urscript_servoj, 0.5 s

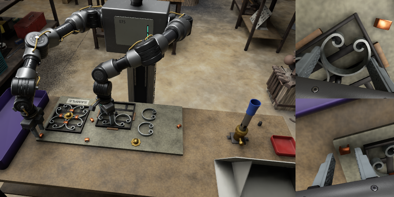R joints 92 26 -116 48 -71 18 24, 656 -378 920, 0 0 -100, -100 -2 0, 38. L joints 97 -17 -120 75 -60 14 -38, 490 -82 905, 0 0 -100, -66 -75 0, 86. Torso joints 780. Base. Camera 1251 243 1798, -72 -10 -68, -16 99 2
servoj([1.6030, 0.4528, -2.0325, 0.8401, -1.2425, 0.3133, 0.4176]) # right
rq_move(168) # right
servoj([1.6906, -0.2902, -2.0941, 1.3069, -1.0511, 0.2477, -0.6595]) # left
rq_move(56) # left
set_torso([0.780])
set_base([0.000, 0.000, 0.0000])

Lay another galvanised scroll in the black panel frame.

servoj([1.6857, -0.2914, -2.0965, 1.3002, -1.0483, 0.2472, -0.6628]) # left
rq_move(21) # left
